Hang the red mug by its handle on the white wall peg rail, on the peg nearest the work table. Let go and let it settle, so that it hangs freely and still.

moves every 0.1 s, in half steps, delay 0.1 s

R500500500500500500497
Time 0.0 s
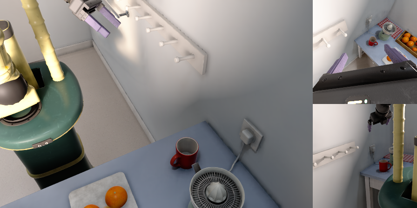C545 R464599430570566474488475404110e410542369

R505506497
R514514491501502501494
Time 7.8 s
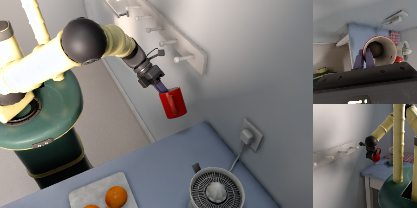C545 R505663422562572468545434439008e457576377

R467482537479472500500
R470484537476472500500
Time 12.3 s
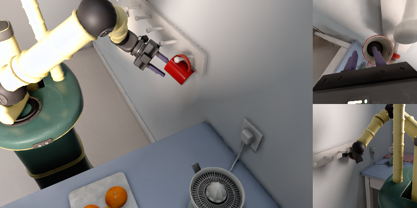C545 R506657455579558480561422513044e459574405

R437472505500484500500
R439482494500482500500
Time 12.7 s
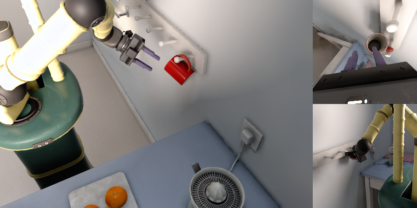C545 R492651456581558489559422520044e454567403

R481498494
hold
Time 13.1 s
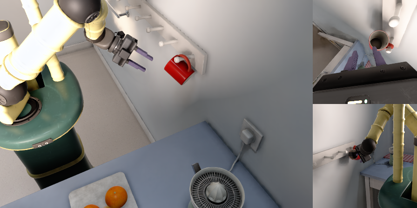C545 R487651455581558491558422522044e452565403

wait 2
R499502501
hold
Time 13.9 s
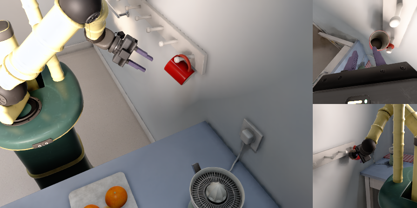C545 R487651455581558491558422522044e452565403

hold
hold
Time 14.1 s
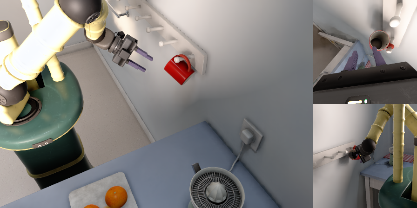C545 R487651455581558491558422522044e452565403

hold
hold
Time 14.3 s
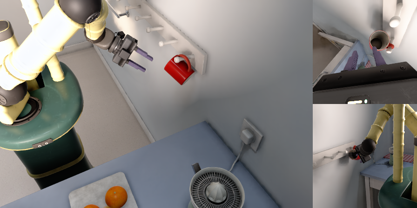C545 R487651455581558491558422522044e452565403

hold
hold
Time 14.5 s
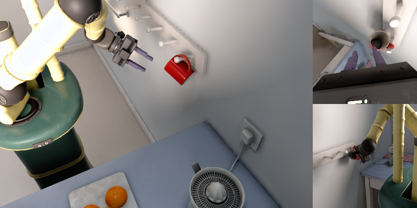C545 R487651455581558491558422522044e452565403

done
